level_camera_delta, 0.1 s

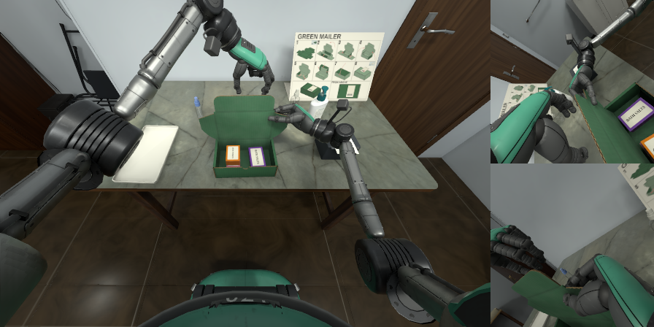R 88 350 466, -100 9 -4, -4 -4 100, 0, tips 15 37 125, 21 52 126, 4 52 126, -13 53 122, -27 52 110. L 20 271 486, -1 98 18, -100 -1 -2, 60, tips 15 -9 124, 24 -84 125, 7 -84 125, -10 -41 66, -21 -39 59. Base. Head 0 45. Camera 1281, 0 79 61, 100 0 0

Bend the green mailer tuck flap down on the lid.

R500500499500500500499t504530485i499486492m501492494r501494498l500497500 L501500479500500500501t500500500i500500500m500500500r500500499l500500500 B500500500
